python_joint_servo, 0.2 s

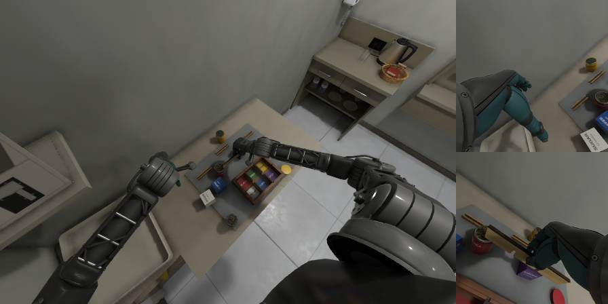R joints -10 50 -17 103 19 -40 36, 469 -374 146, 7 -2 -100, 100 -1 7, 1, tips 15 38 124, 24 55 125, 6 54 126, -10 42 56. L joints 62 18 -77 102 30 -85 68, 517 -50 357, 0 0 -100, -98 18 0, 96, tips 15 12 123, 21 -106 124, 4 -106 125, -13 -107 122. Torso joints 562. Base. Camera 207 -45 927, 34 -33 -88, -69 -72 0
right.servo_j([-0.178, 0.872, -0.303, 1.804, 0.334, -0.701, 0.622])
right.gripper.move(0.001)
right.move_thumb(0.015, 0.038, 0.124)
right.move_index(0.024, 0.055, 0.125)
right.move_middle(0.006, 0.054, 0.126)
right.move_ring(-0.010, 0.042, 0.056)
left.servo_j([1.076, 0.315, -1.336, 1.784, 0.525, -1.482, 1.180])
left.gripper.move(0.096)
left.move_thumb(0.015, 0.012, 0.123)
left.move_index(0.021, -0.106, 0.124)
left.move_middle(0.004, -0.106, 0.125)
left.move_ring(-0.013, -0.107, 0.122)
torso.move(0.562)
base.move(0.000, 0.000, 0.000)

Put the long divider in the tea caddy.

right.servo_j([-0.386, 0.898, -0.207, 1.912, 0.245, -0.669, 0.705])
right.gripper.move(0.000)
right.move_thumb(0.017, 0.054, 0.119)
right.move_index(0.023, 0.048, 0.122)
right.move_middle(0.005, 0.046, 0.122)
right.move_ring(-0.010, 0.041, 0.057)
left.servo_j([1.076, 0.314, -1.337, 1.785, 0.524, -1.482, 1.180])
